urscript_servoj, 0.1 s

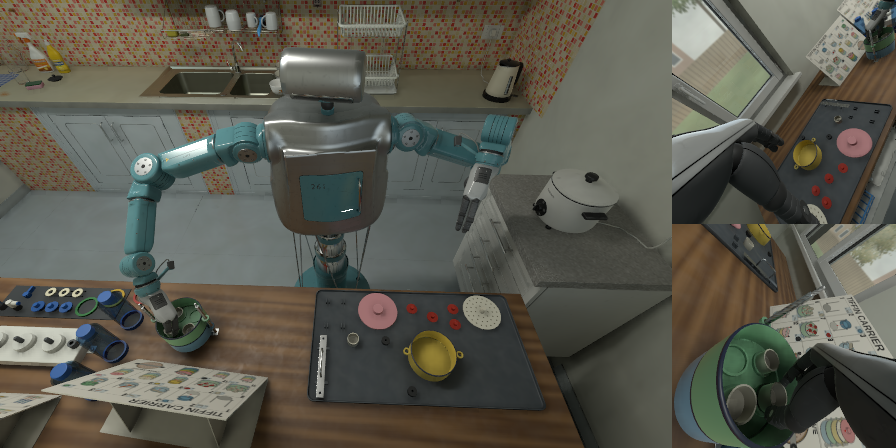R joints -8 79 -15 85 113 -27 -71, 409 -533 97, 19 -20 -96, 78 63 2, 18, tips 15 24 124, 16 69 125, 7 45 63. L joints 14 67 32 136 94 -100 13, 319 340 401, 0 0 -100, -88 48 0, 96, tips 15 12 123, 21 -106 124, 4 -106 125. Torso joints 390. Base. Camera 849 -71 991, -67 8 -74, 12 99 0
servoj([-0.1429, 1.3805, -0.2633, 1.4887, 1.9692, -0.4741, -1.2343]) # right
rq_move(208) # right
set_thumb([0.015, 0.024, 0.124]) # right
set_index([0.016, 0.069, 0.125]) # right
set_middle([0.007, 0.045, 0.063]) # right
servoj([0.2530, 1.1683, 0.5572, 2.3713, 1.6380, -1.7512, 0.2346]) # left
rq_move(0) # left
set_thumb([0.015, 0.012, 0.123]) # left
set_index([0.021, -0.106, 0.124]) # left
set_middle([0.004, -0.106, 0.125]) # left
set_torso([0.390])
set_base([0.000, 0.000, 0.0000])

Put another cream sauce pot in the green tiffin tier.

servoj([-0.1254, 1.3491, -0.2721, 1.4699, 1.9532, -0.4773, -1.2494]) # right
rq_move(248) # right
set_thumb([0.016, 0.035, 0.122]) # right
set_index([0.017, 0.056, 0.123]) # right
